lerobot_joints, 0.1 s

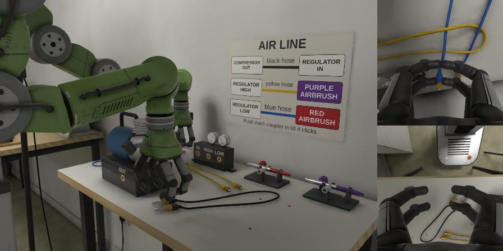R joints 0 -57 32 125 136 125 45, 212 -199 77, 0 0 -100, 0 100 0, 40, tips 18 -28 130, 18 28 131, -18 28 131, -18 -28 131. L joints -5 21 28 41 35 -110 -64, 596 150 41, 0 0 -100, 26 97 0, 0, tips 19 9 131, 18 -5 131, -18 -12 129, -18 10 129. Torso joints 821. Base. Camera -195 -702 362, 68 70 -20, 72 -70 0
{"right_j1.pos": 0.4, "right_j2.pos": -56.5, "right_j3.pos": 32.3, "right_j4.pos": 125.1, "right_j5.pos": 135.9, "right_j6.pos": 125.5, "right_j7.pos": 45.4, "right_grip.pos": 31, "right_thumb_x.pos": 18.4, "right_thumb_y.pos": -27.9, "right_thumb_z.pos": 130.3, "right_index_x.pos": 18.4, "right_index_y.pos": 27.8, "right_index_z.pos": 130.9, "right_middle_x.pos": -18.4, "right_middle_y.pos": 27.8, "right_middle_z.pos": 130.9, "right_ring_x.pos": -18.4, "right_ring_y.pos": -27.6, "right_ring_z.pos": 130.9, "left_j1.pos": -5.3, "left_j2.pos": 21.4, "left_j3.pos": 28.1, "left_j4.pos": 40.7, "left_j5.pos": 35.4, "left_j6.pos": -110.0, "left_j7.pos": -64.3, "left_grip.pos": 0, "left_thumb_x.pos": 18.5, "left_thumb_y.pos": 8.8, "left_thumb_z.pos": 130.7, "left_index_x.pos": 18.4, "left_index_y.pos": -4.8, "left_index_z.pos": 131.3, "left_middle_x.pos": -18.4, "left_middle_y.pos": -11.9, "left_middle_z.pos": 128.8, "left_ring_x.pos": -18.4, "left_ring_y.pos": 9.9, "left_ring_z.pos": 129.0, "t1.pos": 821.2, "forward.pos": 0.0, "left.pos": 0.0, "turn_left.pos": 0.0}

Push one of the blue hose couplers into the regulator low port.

{"right_j1.pos": 0.5, "right_j2.pos": -56.6, "right_j3.pos": 32.1, "right_j4.pos": 125.2, "right_j5.pos": 136.0, "right_j6.pos": 125.3, "right_j7.pos": 45.5, "right_grip.pos": 32, "right_thumb_x.pos": 18.4, "right_thumb_y.pos": -28.0, "right_thumb_z.pos": 130.3, "right_index_x.pos": 18.4, "right_index_y.pos": 28.3, "right_index_z.pos": 130.7, "right_middle_x.pos": -18.4, "right_middle_y.pos": 28.3, "right_middle_z.pos": 130.7, "right_ring_x.pos": -18.4, "right_ring_y.pos": -28.1, "right_ring_z.pos": 130.7, "left_j1.pos": -7.2, "left_j2.pos": 16.4, "left_j3.pos": 32.6, "left_j4.pos": 46.3, "left_j5.pos": 38.7, "left_j6.pos": -117.3, "left_j7.pos": -56.1, "left_grip.pos": 0, "left_thumb_x.pos": 18.4, "left_thumb_y.pos": -8.4, "left_thumb_z.pos": 117.3, "left_index_x.pos": 18.4, "left_index_y.pos": 21.4, "left_index_z.pos": 108.5, "left_middle_x.pos": -18.4, "left_middle_y.pos": 12.3, "left_middle_z.pos": 112.4, "left_ring_x.pos": -18.4, "left_ring_y.pos": -14.7, "left_ring_z.pos": 111.3, "t1.pos": 821.7, "forward.pos": 0.0, "left.pos": 0.0, "turn_left.pos": 0.0}
